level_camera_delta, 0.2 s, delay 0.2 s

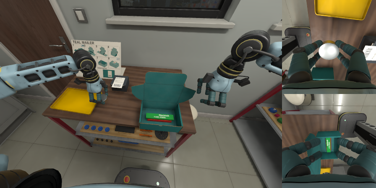R 260 335 263, -11 99 -2, -11 -3 -99, 34, tips 19 -25 109, 19 25 110, -19 25 109, -19 -25 110. L -213 424 343, -1 100 1, 8 -1 100, 30, tips 19 23 130, 19 -23 131, -19 -28 131, -19 28 131. Base. Head 6 49. Camera 1288, 0 75 66, 100 0 0

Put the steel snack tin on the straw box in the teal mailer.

R500500500500500500499t500500501i500500500m500501500r500500500 L637497457499502499485t500494498i500511497m500514497r500486497 B500500500
